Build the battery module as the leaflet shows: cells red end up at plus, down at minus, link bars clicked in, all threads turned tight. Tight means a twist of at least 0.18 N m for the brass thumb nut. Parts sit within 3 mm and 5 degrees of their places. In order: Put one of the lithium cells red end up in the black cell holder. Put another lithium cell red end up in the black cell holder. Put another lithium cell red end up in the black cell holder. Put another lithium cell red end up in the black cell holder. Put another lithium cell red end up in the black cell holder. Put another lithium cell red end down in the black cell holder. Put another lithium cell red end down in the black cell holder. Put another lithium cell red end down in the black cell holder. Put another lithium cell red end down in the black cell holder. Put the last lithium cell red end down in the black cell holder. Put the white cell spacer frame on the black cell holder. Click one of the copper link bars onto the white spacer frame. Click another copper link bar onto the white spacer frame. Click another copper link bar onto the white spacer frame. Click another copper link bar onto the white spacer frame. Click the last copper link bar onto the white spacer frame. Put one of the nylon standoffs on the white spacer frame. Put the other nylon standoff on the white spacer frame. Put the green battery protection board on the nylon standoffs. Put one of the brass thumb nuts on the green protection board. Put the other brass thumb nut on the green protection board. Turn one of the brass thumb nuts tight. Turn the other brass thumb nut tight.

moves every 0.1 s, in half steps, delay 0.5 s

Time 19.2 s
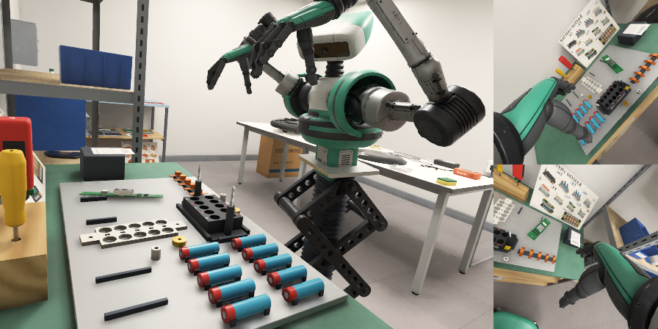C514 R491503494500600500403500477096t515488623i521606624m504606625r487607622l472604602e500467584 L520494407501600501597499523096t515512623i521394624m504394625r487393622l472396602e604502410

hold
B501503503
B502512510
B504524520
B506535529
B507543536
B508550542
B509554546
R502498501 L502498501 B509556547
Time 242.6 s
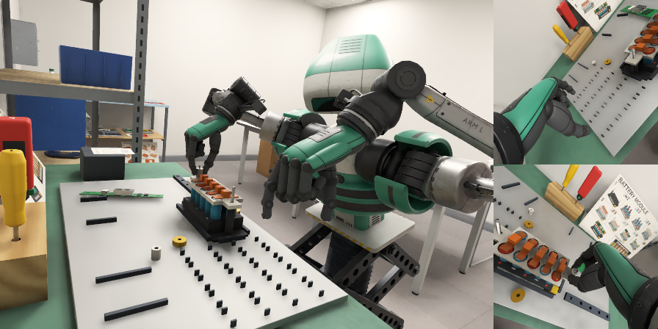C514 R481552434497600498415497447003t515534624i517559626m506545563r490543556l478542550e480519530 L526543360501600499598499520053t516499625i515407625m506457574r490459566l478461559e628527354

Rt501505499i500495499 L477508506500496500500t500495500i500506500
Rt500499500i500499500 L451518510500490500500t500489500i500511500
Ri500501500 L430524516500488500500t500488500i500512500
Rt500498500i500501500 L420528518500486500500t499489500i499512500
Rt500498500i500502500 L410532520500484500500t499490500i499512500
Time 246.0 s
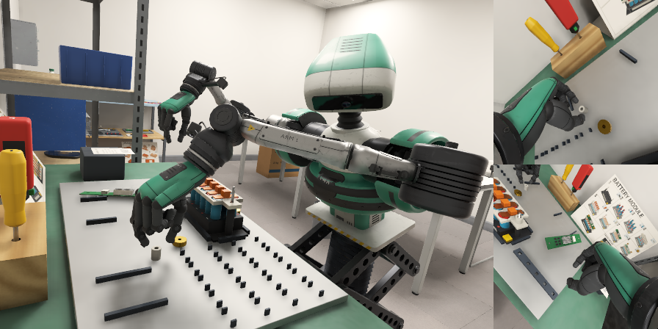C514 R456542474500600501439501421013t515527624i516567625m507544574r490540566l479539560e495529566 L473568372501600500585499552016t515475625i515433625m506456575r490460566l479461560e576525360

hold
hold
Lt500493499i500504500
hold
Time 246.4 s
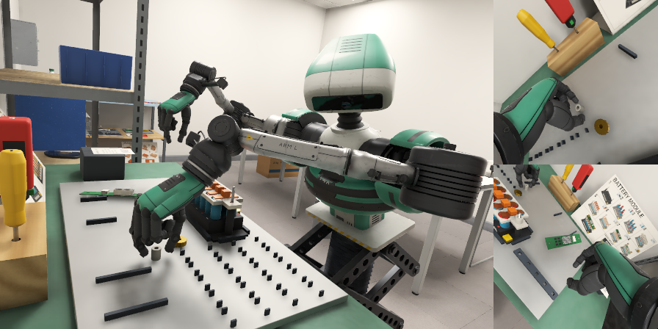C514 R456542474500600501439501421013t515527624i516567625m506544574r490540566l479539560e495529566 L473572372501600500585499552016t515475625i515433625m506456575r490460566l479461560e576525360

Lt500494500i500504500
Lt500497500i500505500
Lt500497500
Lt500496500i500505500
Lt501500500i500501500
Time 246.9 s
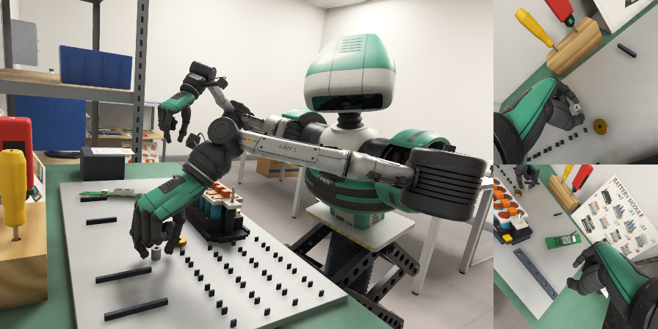C514 R456542474500600501439501421013t515527624i516567625m507544574r490540566l479539560e495529566 L473572373501600500585499552010t515470624i515435625m507456575r490460566l479461560e576525360

Lt501496498i501505498m500500499r500500499l500500499
Lt501492497i502509497m500500497r500500497l500500497
Lt501490497i502509497l501500497
L500498500m500500497r500500497
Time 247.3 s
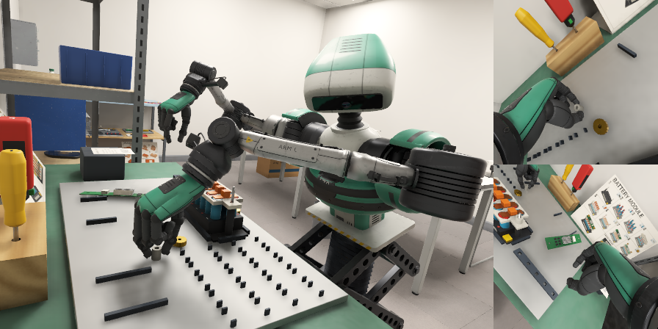C514 R456542474500600501439501421013t515527624i516567625m507544574r490540566l479539560e495529566 L473572372501600500585499552005t515467624i515439626m507456575r490460566l479461560e576525360

L501494498m500500497r500500497l501499497
L504482501m500500497
L511466510m500500497r500500497
L524454523498500500500m500500497r500500497l500500498
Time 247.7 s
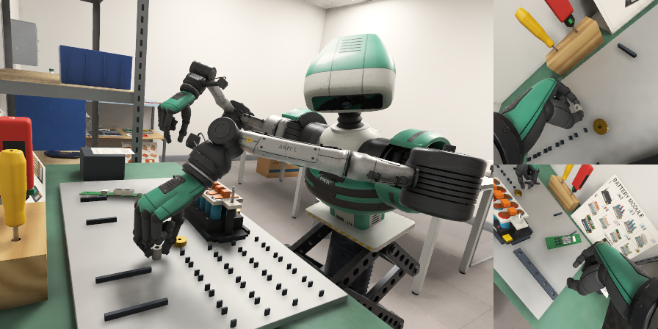C514 R456542474500600501439501421013t515527624i516567625m507544574r490540566l479539560e495529566 L473572372501600500585499552003t515467624i516441625m507456572r490460564l479461557e576525360

L543448539
L557442554m500500497r500499497l500500498
L565436562500500502500e532470494
Re502494501 L567436563499500502500m500500497l500499499e530464495
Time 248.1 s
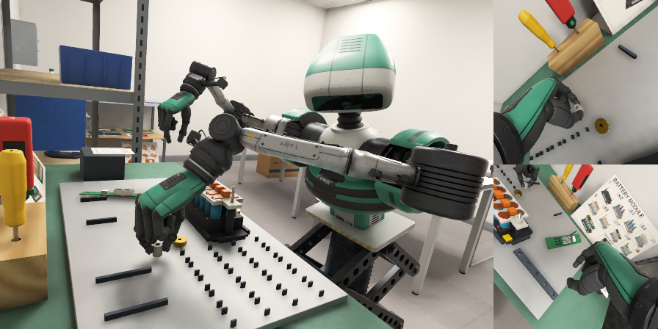C514 R456542474500600501439501421013t515527624i516567625m506544574r490540566l479539560e495529566 L474569373501600500585499552003t515466624i516441625m507456569r490460561l479460555e577524360

L567438562e525468502
L560442557t502491498m500499498r499499499l500499499e521468503
L552452551500500500500e516472504
L541470539e509482504
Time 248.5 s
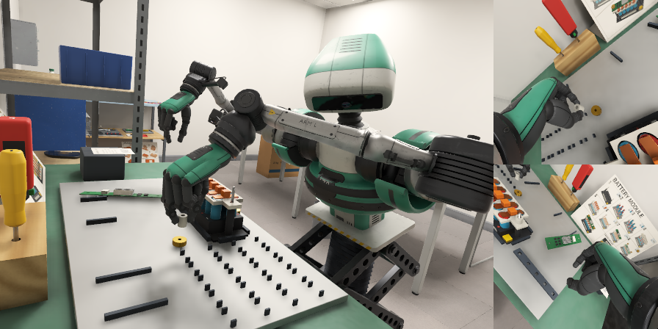C514 R456542474500600501439501421013t515527624i516567625m507544574r490540566l479539560e495529566 L485556383500600499585501552003t515466624i517441625m507456566r491459557l479460552e583519358

L530488528m500500499r500498499l500499500e502496501
L518502516e500502500
L508508506e502500500
L500506502
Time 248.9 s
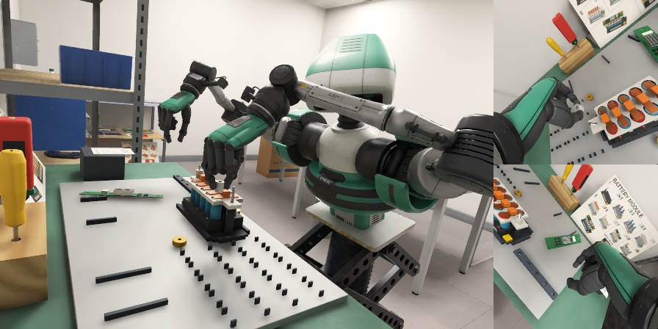C514 R456542474500600501439501421013t515527624i516567625m506544574r490540566l479539560e495528566 L498545395498600498585503552003t515466624i517441625m507455563r490459556l478459551e588512358

hold
L500502500
hold
hold
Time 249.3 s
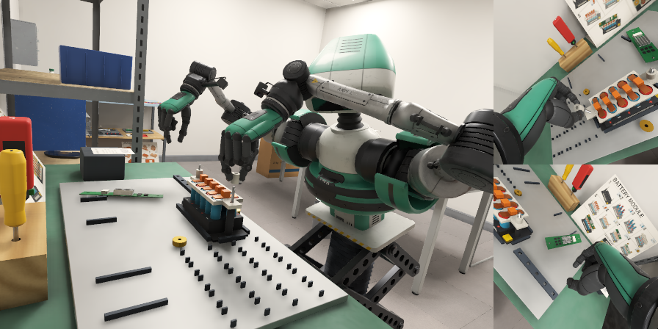C514 R456542474500600501439501421013t515527624i516567625m507544574r490540566l479539560e495528566 L502544399499600498585502552003t515466624i517441625m507455562r490457556l478458551e589512358

hold
L500500502500500498500
L499504502497500497500
L497504503497500497500t503491497
L499504502
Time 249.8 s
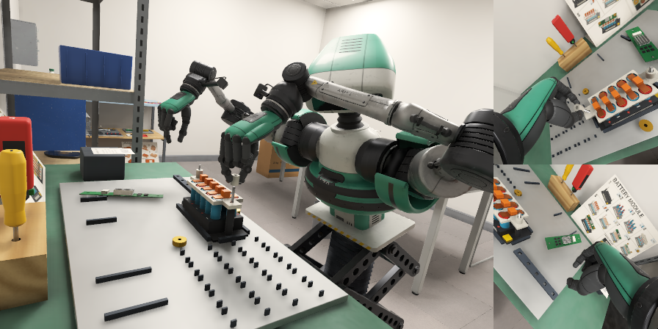C514 R456542474500600501439501421013t515527624i516567625m506544574r490540566l479539560e495528566 L502544399499600498585502552003t515466624i517441625m507455562r490457556l478458551e589512358

L500504502
L500506500
L500508500
L500508500
L500508500
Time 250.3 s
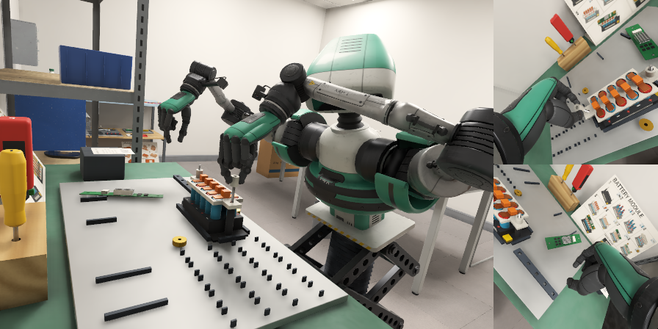C514 R456542474500600501439501421013t515527624i516567625m506544574r490540566l479539560e495528566 L502545400501600496585501552003t516466624i516441625m507455562r490457556l478458551e587512359

L500508500
L500510500
L500510500
L500510500
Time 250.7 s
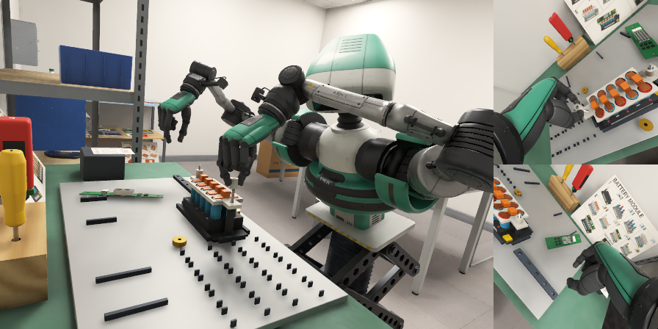C514 R456542474500600501439501421013t515527624i516567625m507544574r490540566l479539560e495528566 L502547400501600496585501552003t516466624i516440625m507455562r490457556l478458551e587512358

L500510500
L500510500
L500510500
L500510500
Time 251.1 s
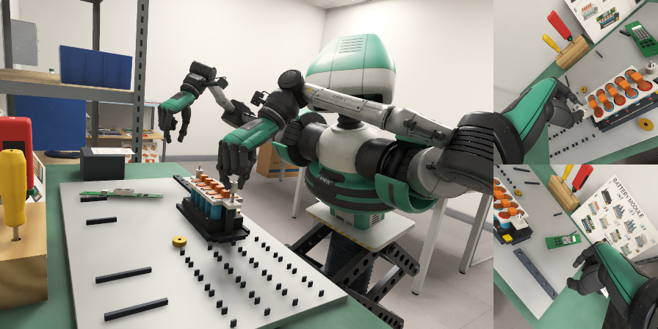C514 R456542474500600501439501421013t515527624i516567625m506544574r490540566l479539560e495528566 L502549400501600496585501552003t516466624i516441625m507455562r490457556l478458551e587513358

L500510500
L500510500
L500510502
L500506502
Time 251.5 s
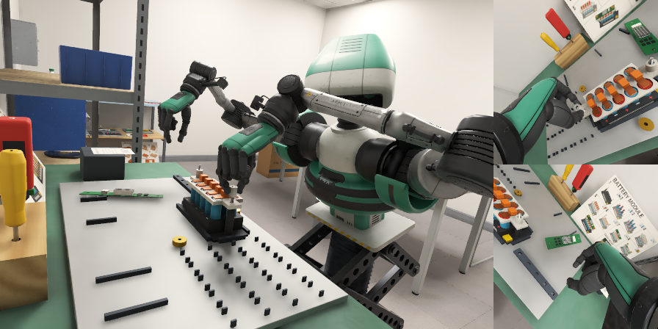C514 R456542474500600501439501421013t515527624i516567625m507544574r490540566l479539560e495528566 L502551400501600496585501552003t516466624i516441625m507455562r490457556l478458551e587514358

hold
L500502500
hold
hold
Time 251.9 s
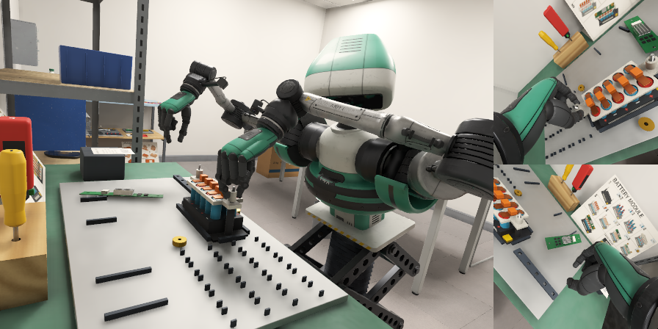C514 R456542474500600501439501421013t515527624i516567625m506544574r490540566l479539560e495528566 L502553400501600496585501552003t516466624i516441625m507455562r490457556l478458551e587515357

R488510478496486501500t500493500i500506500 Lt501496499i500504499
R477522456492470502500t500490500i500509500 Lt500501500i500501500
R466532440490460500500 Li500499500
R462534431488454501500 Lt500502500i500498500
R458538424486450503500 L500500500t500502500i500498500
R458538422486448503500 Lt500503500i500497500
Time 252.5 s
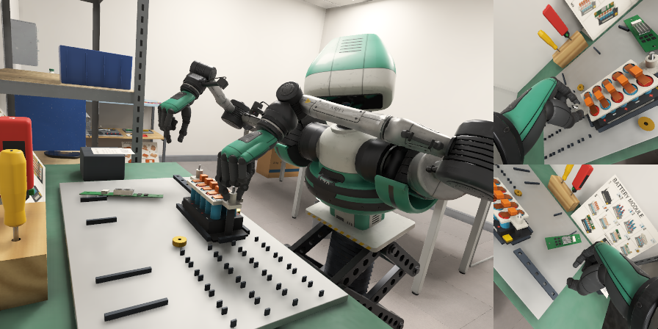C514 R455543472500600500442500418015t515526624i516568625m506544574r490540566l479539560e494528565 L502554400501600496585501552003t516466624i516440625m507455562r490457556l478458551e587515357

R458538424486448503500 Lt500504500i500496500m500500502r500501502l500501501
R459538428486450503500 Li499496500m500501507r500502504l500502503
R466536436488456503500 Lm500502507r500503505l501502506
R472532447490464502500 L502496500m500501508r500501506l500501504
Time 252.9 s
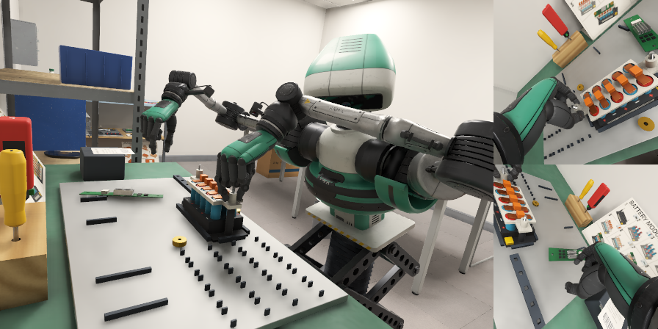C514 R447550457500600492473492404027t515517624i516576625m506544574r490540566l479539560e487530556 L502554400501600496585501552007t516468624i516438625m507455562r490457556l478458551e587515357

R481530464492474502500e488510445 L505484495500502500500t499501500m500501504l500500502
R488530478495484503500 L511472485500504500500m500501503r500500504l500500502
R496520491 L524470465500508500500m499500502r500500502
R500510498 L535474444500514500500r500500502e570510482
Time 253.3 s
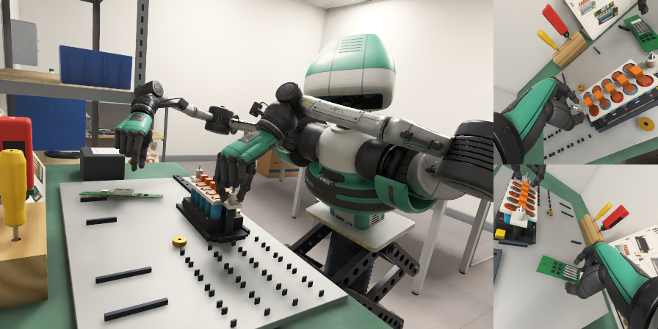C514 R438558441504599483509483402028t515517624i516576625m506544574r490540566l479539560e479535537 L502554400501600496585501552012t516472624i516434625m507456568r490459559l478460554e587515357

L547476426502518500500l501500501e590518482
R500500502500500500500 L555476416502520500500m500499501r500500501e597526486
L556478412502522500500
L555478414502522500500l500501501
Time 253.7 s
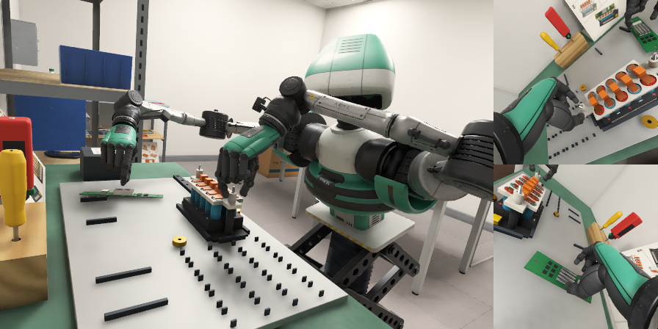C514 R435564435505598480523479405028t515517624i516576625m506544574r490540566l479539560e478537529 L504550396501600496587501549012t515473624i515433625m507457573r490460564l478460558e592516356

L552480419501522498500
L546482429501520498500
L535496444500514500500
L525508459500510500500
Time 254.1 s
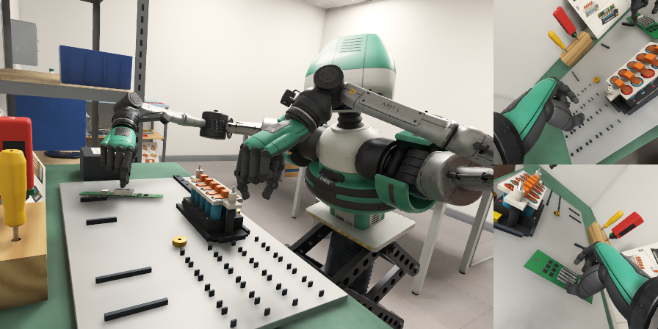C514 R435565435505598480523479405028t515517624i516576625m506544574r490540566l479539560e478537529 L515545378500600498593500536013t515473624i515433625m506457574r490459566l479460558e612521353

L513508478
R500500500
hold
hold
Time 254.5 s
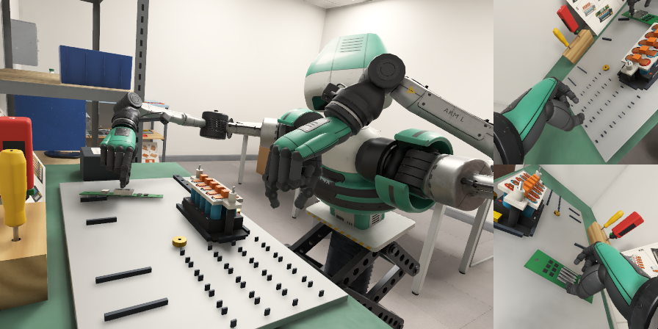C514 R435565435505598480523479405028t515517624i516576625m506544574r490540566l479539560e478537529 L525542363501600499598500522013t515473624i515433625m506456574r490459566l478461559e625526354

hold
R500508502500502500500
R500518506
R500522506
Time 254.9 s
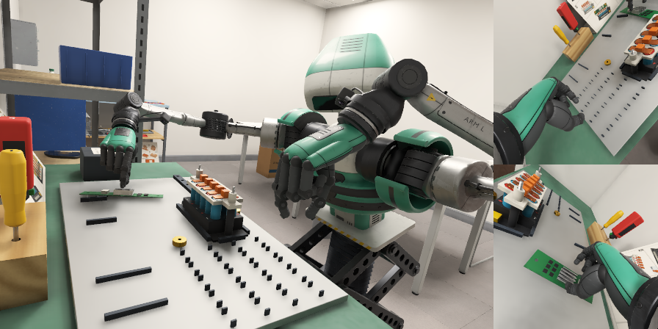C514 R435565435505598480523479405028t515517624i516576625m506544574r490540566l479539560e478537529 L526543360501600500598499520013t515473624i515433625m506456574r490459566l478461559e628527354

R500520502
R502514500
R500508500 L502500500
R500504500
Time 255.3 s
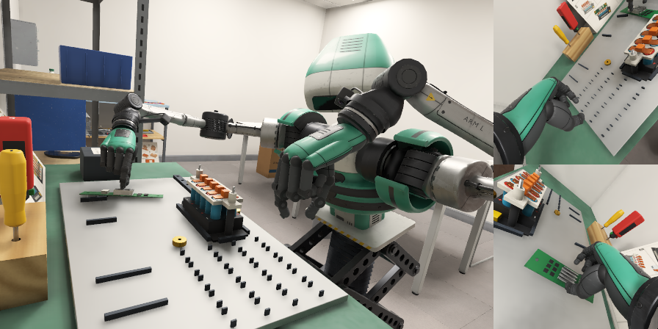C514 R435567436505598480522480405028t515517624i516576625m506544574r490540566l479539560e478538530 L526543360501600499598499520013t515473624i515433625m506456574r490459566l478461559e627527354

hold
hold
hold
hold
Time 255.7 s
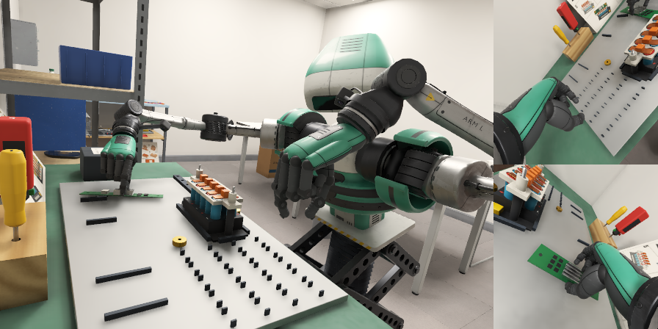C514 R435570436505598480522479405028t515517624i516576625m506544574r490540566l479539560e478539531 L526543360501600499598499520013t515473624i515433625m506456574r490459566l478461559e628527354

hold
hold
hold
hold
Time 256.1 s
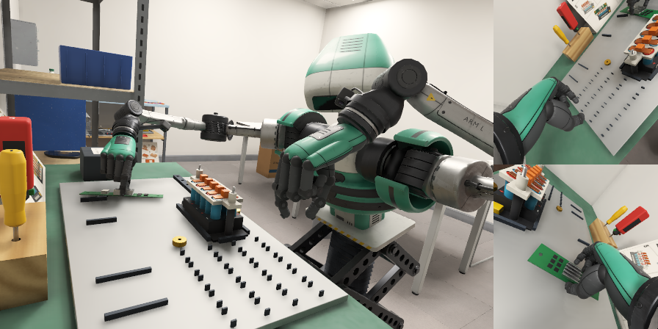C514 R435570436505598480522479405027t515517624i516576625m506544574r490540566l479539560e478539530 L526543360501600499598499520013t515473624i515433625m506456574r490459566l478461559e628527354

hold
Rt500506500i500496500
hold
Ri500496500
Rt500504500i500496500
Rt500504500
Ri500496500
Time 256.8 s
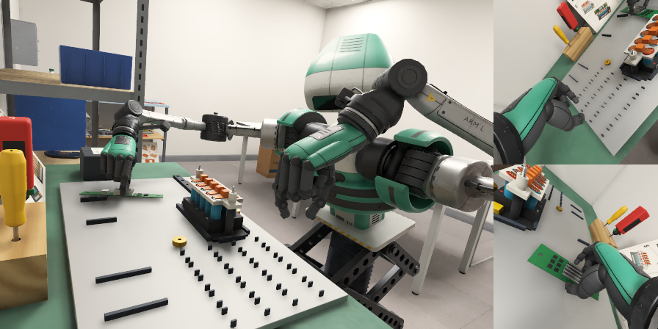C514 R435570436505598480522480405027t515518624i516575625m506544574r490540566l479539560e478539530 L526543360501600499598499520013t515473624i515433625m506456574r490459566l478461559e628527354

Rt500499500i500496500
Ri500499500
Rt500506499i500496499r500500499l500500499
Rt501512498i501491498m500500497r500500497l500500498
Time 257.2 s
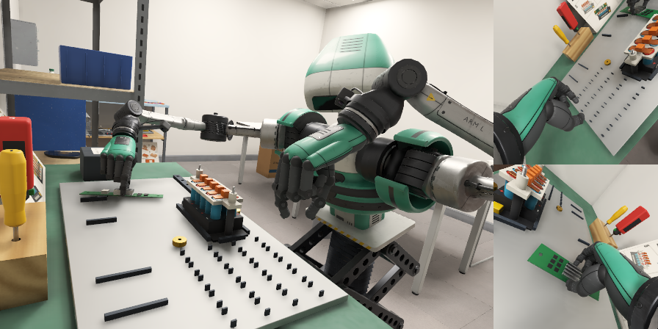C514 R435571436505598480522479405019t515524624i516571625m506544574r490540566l479539560e478540530 L526543360501600499598499520013t515473624i515433625m506456574r490459566l478461559e628527354

Rt501516496i501487496l501500497
Rm500500497r500500497
Rm500500497r500500497l501501497
R500498500500500502500i502486497m500500497r500500497
R500482500m500500497r500500497l500500498
R500458500m500500497r500500497l500500498
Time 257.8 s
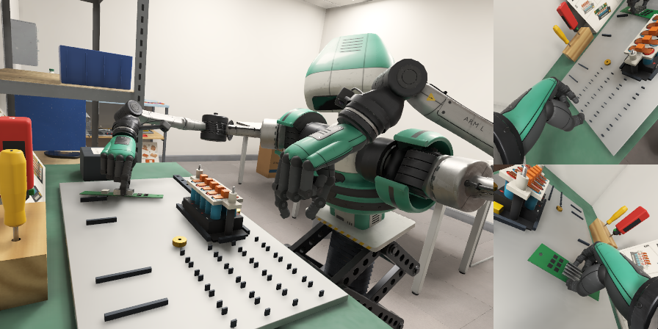C514 R435570436505598480522479405017t515524624i515570625m507544572r490540564l479539558e478540530 L526543360501600499598499520013t515473624i515433625m506456574r490459566l478461559e628527354

R503432497500502500500
R509410496500506500500m500500497r500501497l500501498
R532412490504522499500
R568432477507542496500e508458539
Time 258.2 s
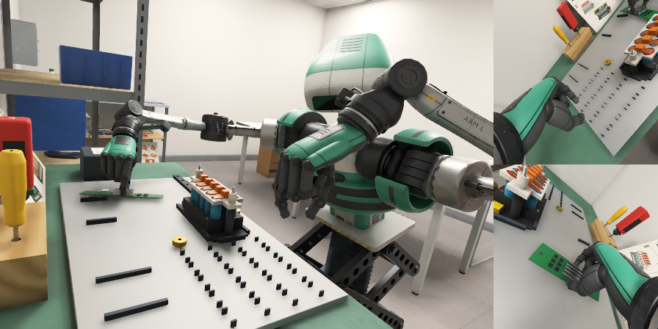C514 R435569436504598480522480405017t515525624i515571625m507544568r490540561l479540555e478539531 L526543360501600499598499520013t515473624i515433625m506456574r490459566l478461559e628527354

R593456468509556496500m500501498r499501499l500501499e511458543
R600472465509560496500e511456528 Le502496501
R602478464509562496500
R604480464509562494500r500502499l500501499
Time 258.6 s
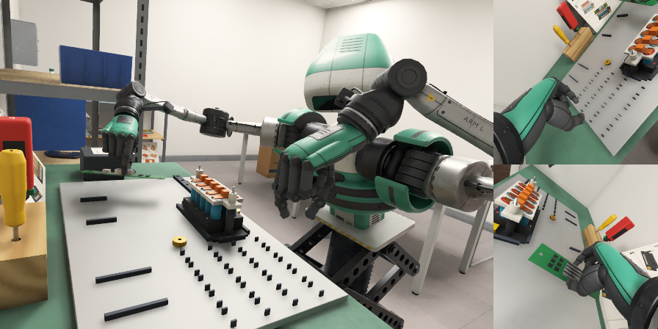C514 R438553435503598481515481403017t515525624i515571625m507544565r491541558l479540553e478533531 L526543360501600499598499520013t515473624i515433625m506456574r490459566l478461559e628527354

R602480462509562494500
R598480463509564496500
R595482466509560496500e513434418
R587484470509554496500e520436415
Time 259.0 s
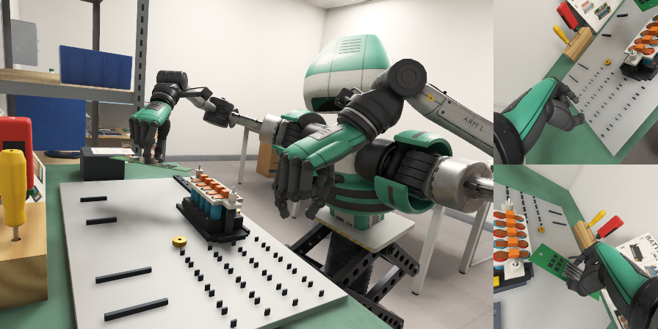C514 R459546428499599488472489405017t515525624i515571625m507545563r490541557l478541552e480523537 L526543360501600499598499520013t515473624i515433625m506456574r490459566l478461559e628527354

R570494476507544496500
R547508482505530497500
R524514490503518497500
R510512498
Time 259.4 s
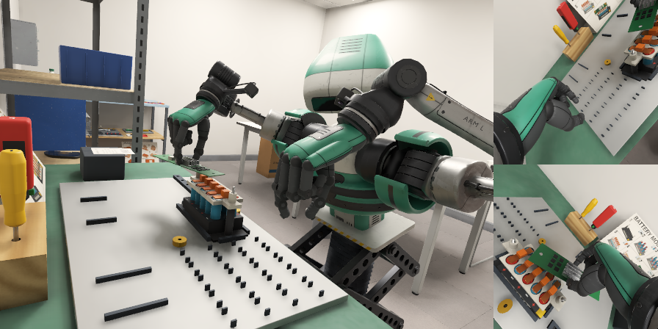C514 R480542420499600496432496427017t515525624i515571625m507545563r490543556l478542551e482510524 L526543360501600499598499520013t515473624i515433625m506456574r490459566l478461559e628527354

R502506501 L500498502
R500502502
R500500500
hold
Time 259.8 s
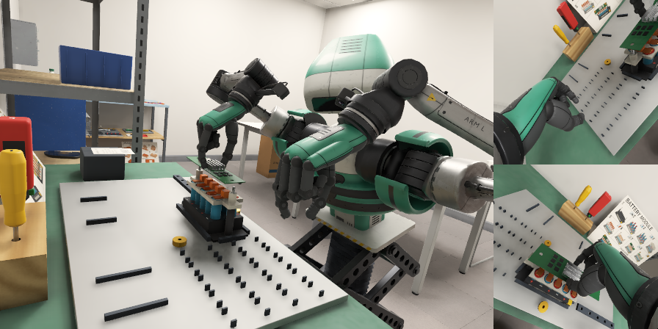C514 R491543416500600500416500446017t515525624i515571625m507545563r490543556l478542551e485504511 L526543360501600499598499520013t515473624i515433625m506456574r490459566l478461559e628527354

hold
hold
R502500501498500500500
R502500501495498497500
R500500502495498497500
